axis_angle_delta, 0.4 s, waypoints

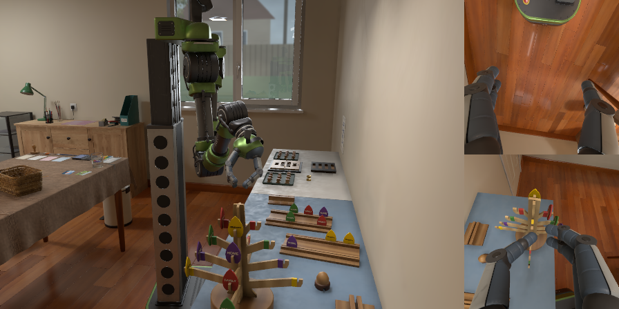R 249 -698 1099, -18 -70 -69, -98 8 18, 13, tips 0 -16 145, 12 14 146, -12 14 146. L 17 421 887, 0 0 -100, -100 0 0, 126, tips 0 75 145, 12 -74 147, -12 -74 147. Base. Camera 273 -1616 1404, -5 97 -24, 100 5 0

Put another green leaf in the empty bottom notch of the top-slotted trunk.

right position: 5.5 7.4 0.7; rotation: -0.25 0.67 0.70 33.6; gripper: 1.3; thumb: 0.0 0.0 0.0; index: 0.0 0.0 0.0; middle: 0.0 0.0 0.0
left position: 0.0 0.0 0.0
base: -0.1 -0.1 0.0
